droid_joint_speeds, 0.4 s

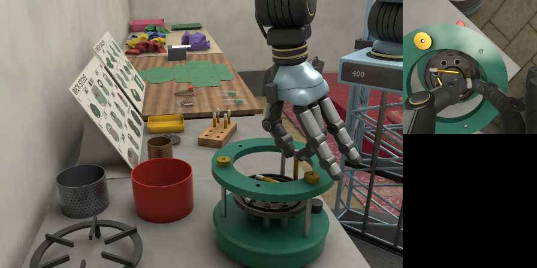R joints 19 35 27 103 -13 52 -72, 683 41 213, -12 7 -99, 8 100 6, 4, tips 0 -16 175, 30 103 173, 0 11 177, -30 101 174. Torso joints 507. Base. Camera 1301 381 540, -66 -64 -39, -68 73 -3

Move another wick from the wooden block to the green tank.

[-0.02, 0.02, -0.03, 0.09, -0.04, -0.18, 0.05, 1.00, 0.000, 0.000, 0.000, 0.000, 0.000, 0.000, 0.000, 0.000, 0.000, 0.000, 0.000, 0.000, 0.000, 0.000, 0.000, 0.000]
